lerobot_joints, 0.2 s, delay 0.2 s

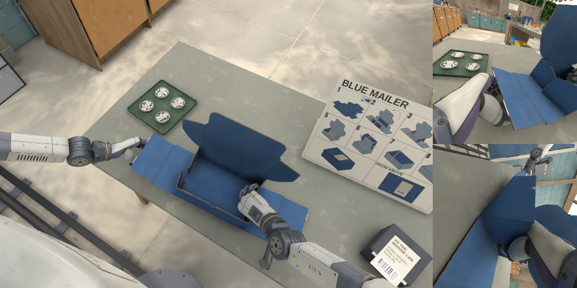R joints 48 55 -108 96 -91 -21 95, 473 -179 805, 73 8 -67, 2 99 15, 0, tips 13 43 122, 16 55 125, 4 53 126, -12 51 121, -28 51 109. L joints 34 57 -85 92 49 8 64, 455 173 819, -3 -74 -67, -100 7 -4, 54, tips 15 -12 124, 21 -82 125, 4 -81 125, -12 -82 122, -28 -84 109. Torso joints 808. Base. Camera 137 -201 1656, 47 21 -86, 39 -92 -1
{"right_j1.pos": 48.4, "right_j2.pos": 54.5, "right_j3.pos": -107.6, "right_j4.pos": 96.2, "right_j5.pos": -90.9, "right_j6.pos": -20.8, "right_j7.pos": 95.3, "right_grip.pos": 0, "right_thumb_x.pos": 13.0, "right_thumb_y.pos": 42.8, "right_thumb_z.pos": 122.3, "right_index_x.pos": 16.3, "right_index_y.pos": 55.2, "right_index_z.pos": 125.1, "right_middle_x.pos": 4.5, "right_middle_y.pos": 53.2, "right_middle_z.pos": 125.7, "right_ring_x.pos": -12.3, "right_ring_y.pos": 50.9, "right_ring_z.pos": 121.4, "right_little_x.pos": -27.6, "right_little_y.pos": 50.7, "right_little_z.pos": 109.2, "left_j1.pos": 34.1, "left_j2.pos": 57.5, "left_j3.pos": -85.0, "left_j4.pos": 92.4, "left_j5.pos": 48.9, "left_j6.pos": 7.9, "left_j7.pos": 63.5, "left_grip.pos": 56, "left_thumb_x.pos": 15.3, "left_thumb_y.pos": -12.3, "left_thumb_z.pos": 124.4, "left_index_x.pos": 21.2, "left_index_y.pos": -81.6, "left_index_z.pos": 125.2, "left_middle_x.pos": 3.9, "left_middle_y.pos": -81.5, "left_middle_z.pos": 125.1, "left_ring_x.pos": -12.5, "left_ring_y.pos": -81.8, "left_ring_z.pos": 121.7, "left_little_x.pos": -27.6, "left_little_y.pos": -83.6, "left_little_z.pos": 109.2, "t1.pos": 808.3, "forward.pos": 0.0, "left.pos": 0.0, "turn_left.pos": 0.0}

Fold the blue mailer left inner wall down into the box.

{"right_j1.pos": 53.1, "right_j2.pos": 50.6, "right_j3.pos": -112.8, "right_j4.pos": 99.0, "right_j5.pos": -50.8, "right_j6.pos": -22.1, "right_j7.pos": 52.9, "right_grip.pos": 0, "right_thumb_x.pos": 19.0, "right_thumb_y.pos": 68.6, "right_thumb_z.pos": 109.3, "right_index_x.pos": 19.3, "right_index_y.pos": 38.0, "right_index_z.pos": 117.7, "right_middle_x.pos": 4.9, "right_middle_y.pos": 43.7, "right_middle_z.pos": 121.2, "right_ring_x.pos": -11.8, "right_ring_y.pos": 47.8, "right_ring_z.pos": 120.1, "right_little_x.pos": -27.5, "right_little_y.pos": 50.3, "right_little_z.pos": 109.0, "left_j1.pos": 35.5, "left_j2.pos": 52.5, "left_j3.pos": -86.8, "left_j4.pos": 90.3, "left_j5.pos": 42.9, "left_j6.pos": 13.2, "left_j7.pos": 59.0, "left_grip.pos": 57, "left_thumb_x.pos": 15.2, "left_thumb_y.pos": -12.5, "left_thumb_z.pos": 124.3, "left_index_x.pos": 21.3, "left_index_y.pos": -81.6, "left_index_z.pos": 125.3, "left_middle_x.pos": 3.9, "left_middle_y.pos": -81.3, "left_middle_z.pos": 125.1, "left_ring_x.pos": -12.4, "left_ring_y.pos": -81.4, "left_ring_z.pos": 121.5, "left_little_x.pos": -27.6, "left_little_y.pos": -83.0, "left_little_z.pos": 109.0, "t1.pos": 807.4, "forward.pos": 0.0, "left.pos": 0.0, "turn_left.pos": 0.0}
